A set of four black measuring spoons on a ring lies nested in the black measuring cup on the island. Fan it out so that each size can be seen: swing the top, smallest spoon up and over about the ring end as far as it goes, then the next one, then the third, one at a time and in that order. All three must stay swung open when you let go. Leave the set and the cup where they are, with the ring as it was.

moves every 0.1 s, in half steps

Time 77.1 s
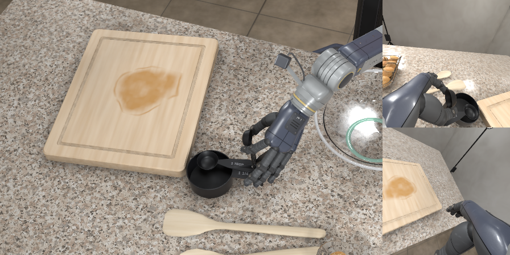C553 R452754584500600500407500464096t515488623i521606624m504606625r487607622l472604602e480736665 L498782447432571517524499597059t521473625i522438626m504361614r484366608l464380589e598771511

L497496505
L497496505500498500500
L497498503500496500500
L497498503
L495498504500496500500
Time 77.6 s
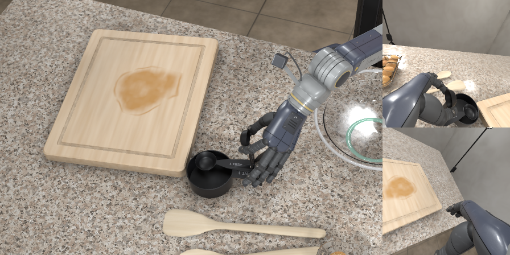C553 R452754584500600500407500464096t515488623i521606624m504606625r487607622l472604602e480736665 L496782448432571516522499598059t521473625i522438626m504361614r484366608l464380589e597771510

hold
L497496503498496501500
hold
hold
L501498504
hold
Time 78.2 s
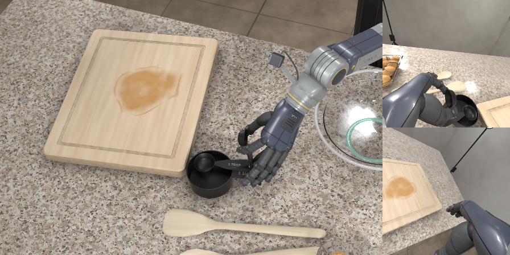C553 R452754584500600500407500464096t515488623i521606624m504606625r487607622l472604602e480736665 L495782448431571514519500598059t521473625i522438626m504361614r484366608l464380589e597771510

hold
L501498504
L499498504499498498500
L497498505
L495498504499498498500
L497498503499496498500
